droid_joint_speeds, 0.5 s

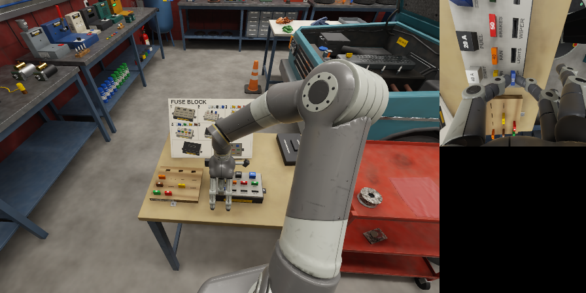R joints 34 32 45 118 -44 53 -150, 507 33 74, -7 2 -100, -96 26 7, 5, tips 0 -15 175, 30 95 176, 0 14 178, -30 95 176. Torso joints 768. Camera 20 140 791, 70 -14 -70, -20 -98 0

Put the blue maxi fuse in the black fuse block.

[0.01, -0.01, 0.01, 0.00, 0.01, 0.01, -0.01, 0.93, 0.000, -0.006, 0.000, 0.000, 0.002, -0.002, 0.000, 0.003, 0.000, 0.000, 0.004, -0.002, 0.000]
